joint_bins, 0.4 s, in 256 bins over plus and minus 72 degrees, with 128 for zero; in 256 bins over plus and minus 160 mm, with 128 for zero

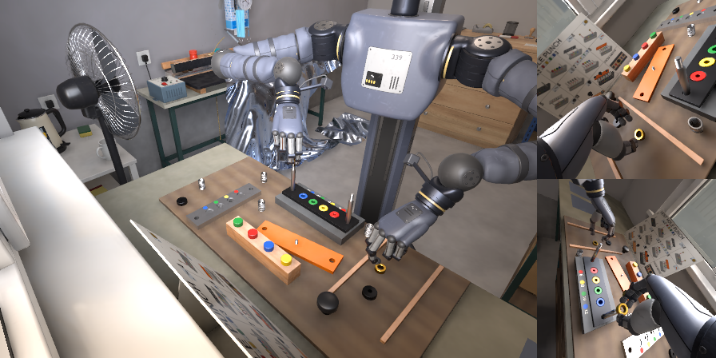R joints 72 52 -74 132 56 -70 45, 441 -103 154, 2 1 -100, 82 58 2, 17, tips 15 31 125, 23 64 126, 6 62 125, -10 42 58, -22 41 53. L joints 71 58 -86 108 63 -45 22, 547 198 67, 3 -2 -100, -82 57 -4, 32, tips 15 -23 124, 24 -70 125, 6 -71 125, -10 -40 66, -21 -39 60. Torso joints 645. Base. Camera 1083 280 596, -67 -48 -57, -58 81 -1

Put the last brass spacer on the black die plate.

127 127 128 128 126 128 130 7 128 124 128 128 129 128 128 130 128 128 127 130 129 127 131 126 127 127 126 128 129 126 84 128 128 128 128 128 128 128 128 128 128 128 128 128 128 128 128 128 128 128
